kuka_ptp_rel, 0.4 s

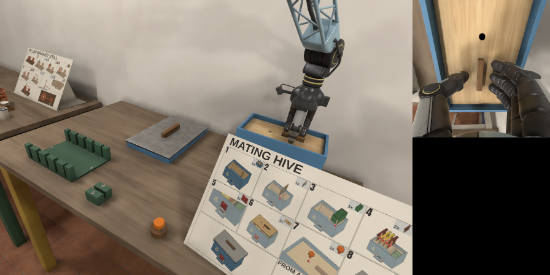R joints 68 94 37 38 -44 55 -20, 565 -744 183, 5 -1 -100, 92 -38 5, 45, tips 0 -39 175, 30 29 178, 0 29 178, -30 29 178. Torso joints 890. Base. Camera -165 -458 514, 87 3 -49, 10 -99 11

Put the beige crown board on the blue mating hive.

PTP_REL {A1 2.00, A2 -4.66, A3 0.91, A4 7.53, A5 -2.04, A6 -0.73, A7 3.67}
GRIP(39.9)
SET_thumb({thumb_x 0.0, thumb_y 8.7, thumb_z 0.1})
